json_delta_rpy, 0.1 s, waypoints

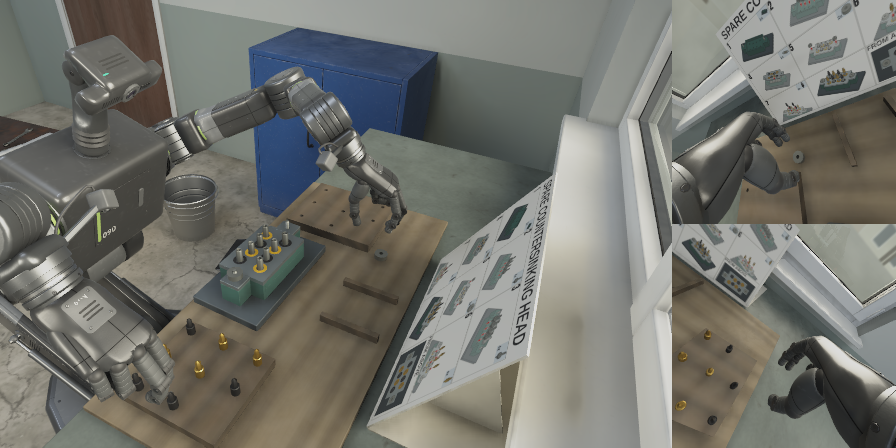R 552 -353 165, 0 0 -100, 100 -1 0, 47, tips 15 16 124, 24 78 126, 7 77 126, -10 40 66, -21 39 60. L 668 130 116, -1 0 -100, -96 -28 1, 46, tips 14 -16 125, 24 -77 126, 7 -77 125, -10 -40 66, -21 -39 60. Base. Camera 875 -550 633, -31 74 -60, 91 42 5

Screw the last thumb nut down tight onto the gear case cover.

{"right": {"position": {"x": -0.4, "y": -0.4, "z": -0.2}, "rotation": {"roll": 0.2, "pitch": -0.3, "yaw": 0.0}, "thumb": {"thumb_x": 0.1, "thumb_y": 0.6, "thumb_z": 0.0}, "index": {"index_x": 0.9, "index_y": -0.1, "index_z": 0.0}, "middle": {"middle_x": 0.0, "middle_y": 0.1, "middle_z": 0.0}, "ring": {"ring_x": 0.0, "ring_y": -0.2, "ring_z": -0.7}, "little": {"little_x": 0.3, "little_y": -0.1, "little_z": 0.1}}, "left": {"position": {"x": 18.1, "y": 22.8, "z": -55.5}, "rotation": {"roll": 0.0, "pitch": -0.5, "yaw": 6.0}, "thumb": {"thumb_x": 0.1, "thumb_y": -0.7, "thumb_z": 0.0}, "index": {"index_x": 0.0, "index_y": -0.1, "index_z": 0.0}, "middle": {"middle_x": 0.0, "middle_y": 0.9, "middle_z": 0.0}, "ring": {"ring_x": 0.0, "ring_y": -0.1, "ring_z": -0.5}, "little": {"little_x": 0.2, "little_y": 0.1, "little_z": 0.0}}, "base": {"forward": 0.0, "left": -0.1, "turn_left": 0.0}}
